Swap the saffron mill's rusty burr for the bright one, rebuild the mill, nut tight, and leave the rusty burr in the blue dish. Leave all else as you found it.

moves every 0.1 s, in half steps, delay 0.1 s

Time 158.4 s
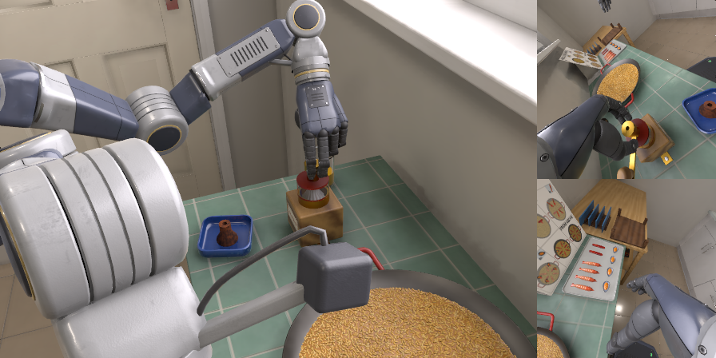C536 R494588271525595519500519402096t515488623i521606624m504606625r487607622l472604602e437567344 L510620423500600500472500596035t515478625i524428626m507428625r490460563l478460557e441599427

L495498497500400500500r500500502
L496498495500394500500r500500502l501500501
L496498495500394500500l501501502
L498498496501394498500r500500501l500501501
L499498495501394498500l500501501
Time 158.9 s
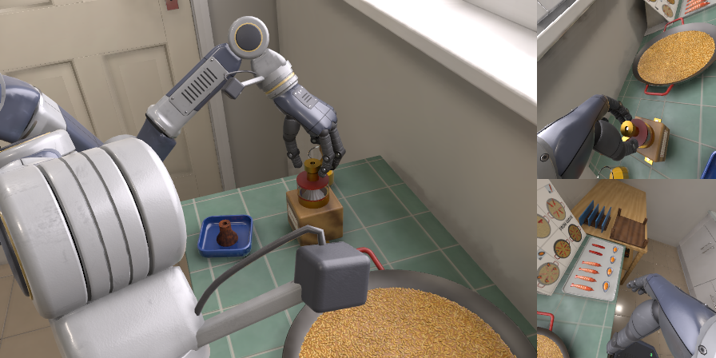C536 R494588271525595519500519402096t515488623i521606624m504606625r487607622l472604602e437567344 L509620423500600500405500530035t515478625i524428626m507428625r490460566l479461560e428616417

L499498495500396500500
L499498495500396500500
L500498496502394501500
L501498494502394501500
L501498494502394501500
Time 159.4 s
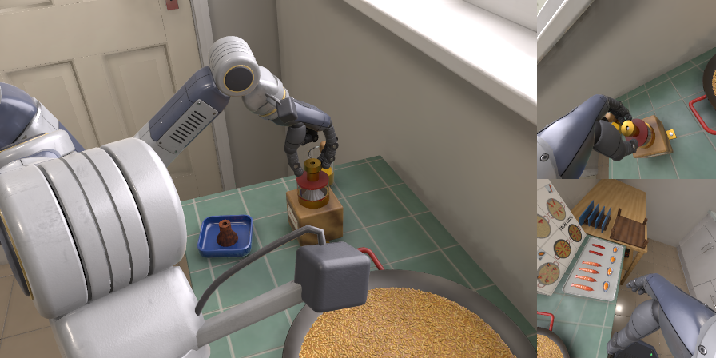C536 R494588271525595519500519402096t515488623i521606624m504606625r487607622l472604602e437567344 L510620422501600499423500436035t515478625i524428626m507428625r490460566l479461560e430620406

L500500496501394503500
L502498497501394503500
L501496498502406501500e566464455
L501496498502424501500e556472419
L500498496499438502500e549470404
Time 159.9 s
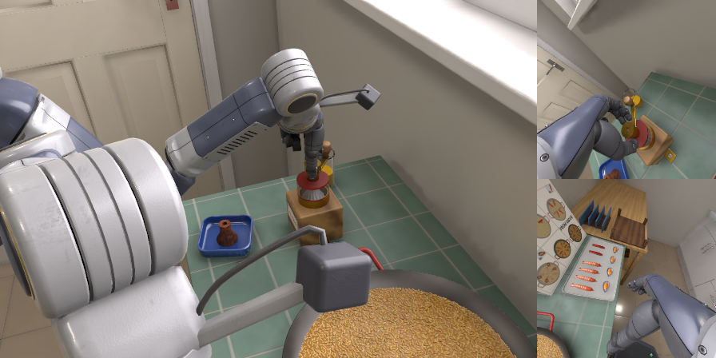C536 R494588271525595518500519402096t515488623i521606624m504606625r487607622l472604602e437567344 L510620423502600500502500400035t515478625i524428626m507428625r490460566l479461560e445612394

L497500494499444502500t500497500i500505500m500503500e544462408
L498500496501442503500t500495500i500507500m500505500e544450419
L500500496501440503500t500495500m500505500e547438430
L500498496502454501500t500495500m500505500e537446452
L499498495502476501500t500492498i499506498m499504498l500500499
